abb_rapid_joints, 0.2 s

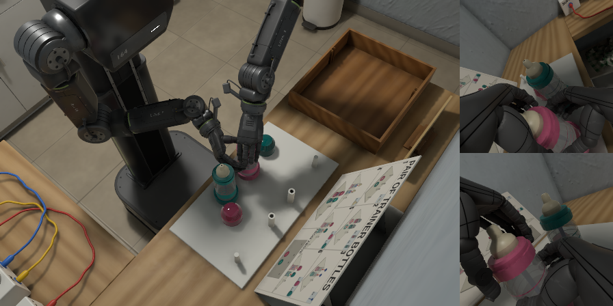R joints -4 2 -48 100 -71 -63 152, 462 7 85, 84 41 -34, 44 -90 0, 51, tips 12 7 104, 18 70 105, 4 71 105, -10 69 103, -23 66 91. L joints 98 28 -125 108 64 -25 35, 463 10 132, -1 1 -100, -47 88 2, 71, tips 13 3 105, 18 -81 105, 3 -81 105, -11 -82 102, -23 -82 89. Torso joints 801. Base. Camera 863 -430 1074, -38 36 -85, 76 65 -6
T_ROB_R: MoveAbsJ [-3.9,1.6,-47.6,99.9,-70.7,-63.4,152.4], vmax, fine, tool0;
T_ROB_R: g_MoveTo 50.8;
T_ROB_R: Set_thumb [12.1,7.0,104.3];
T_ROB_R: Set_index [18.3,69.9,105.2];
T_ROB_R: Set_middle [3.8,70.9,105.4];
T_ROB_R: Set_ring [-10.3,69.4,102.5];
T_ROB_R: Set_little [-23.2,66.2,91.4];
T_ROB_L: MoveAbsJ [98.2,28.4,-124.9,108.3,64.2,-25.3,34.7], vmax, fine, tool0;
T_ROB_L: g_MoveTo 71.2;
T_ROB_L: Set_thumb [13.0,2.7,104.6];
T_ROB_L: Set_index [17.8,-80.9,105.2];
T_ROB_L: Set_middle [3.1,-81.3,105.4];
T_ROB_L: Set_ring [-10.8,-81.7,102.1];
T_ROB_L: Set_little [-23.4,-81.9,89.0];
Set_torso [801.1];
Set_base [0.0,0.0,0.0];

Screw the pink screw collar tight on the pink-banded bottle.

T_ROB_R: MoveAbsJ [-3.9,1.6,-47.6,99.9,-70.8,-63.3,152.4], vmax, fine, tool0;
T_ROB_R: g_MoveTo 35.8;
T_ROB_R: Set_thumb [15.1,48.1,92.3];
T_ROB_R: Set_index [17.5,46.6,100.3];
T_ROB_R: Set_middle [4.1,57.8,103.2];
T_ROB_R: Set_ring [-9.4,63.2,101.9];
T_ROB_L: MoveAbsJ [87.8,29.9,-112.6,114.5,39.8,-52.4,73.0], vmax, fine, tool0;
T_ROB_L: Set_thumb [13.1,3.0,104.6];
T_ROB_L: Set_index [17.8,-80.3,105.1];
T_ROB_L: Set_middle [3.1,-81.5,105.4];
T_ROB_L: Set_ring [-10.7,-81.8,102.0];
T_ROB_L: Set_little [-23.2,-81.2,89.0];
Set_base [0.0,-0.1,0.0];
